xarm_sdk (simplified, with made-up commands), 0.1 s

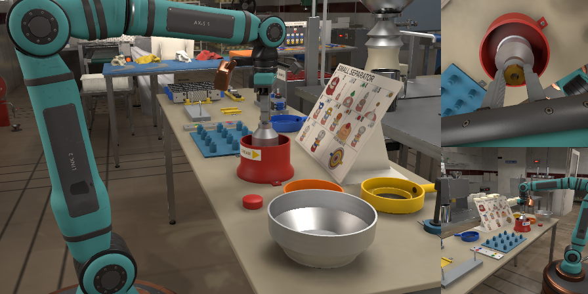R 528 -76 161, 0 0 -100, -74 -67 0, 29. Camera -234 -986 445, 53 79 -30, 83 -56 -3
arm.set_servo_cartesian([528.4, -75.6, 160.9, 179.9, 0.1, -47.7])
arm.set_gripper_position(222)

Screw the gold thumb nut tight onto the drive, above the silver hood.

arm.set_servo_cartesian([528.1, -75.3, 159.9, 179.8, 0.2, -81.7])
arm.set_gripper_position(143)
